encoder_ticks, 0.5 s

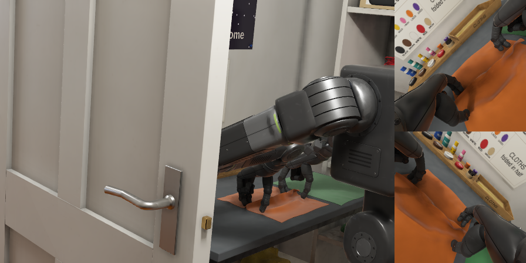R joints 31 42 -43 117 32 -73 33, 447 -164 15, 0 0 -100, 95 32 1, 44, tips 15 19 124, 23 82 125, 6 74 125, -10 40 65, -21 40 58. L joints 59 25 -85 116 22 -94 88, 408 27 15, 1 0 -100, -100 -3 -1, 44, tips 15 -17 124, 23 -77 125, 6 -75 125, -10 -40 63, -21 -40 57. Torso joints 300. Base. Camera -794 1150 537, 78 -59 -20, -59 -80 8
2399,2528,1558,3377,2410,1221,2422,44,15,19,124,23,82,125,6,74,125,-10,40,65,-21,40,58,2721,2330,1081,3370,2295,983,3045,44,15,-17,124,23,-77,125,6,-75,125,-10,-40,63,-21,-40,57,300,0,0,2048

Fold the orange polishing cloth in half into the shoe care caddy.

2403,2526,1559,3375,2411,1220,2421,24,16,33,122,23,74,125,6,66,124,-10,40,60,-21,41,55,2722,2332,1083,3363,2297,989,3041,23,16,-32,122,23,-69,124,6,-68,124,-10,-40,59,-21,-40,55,300,0,0,2048
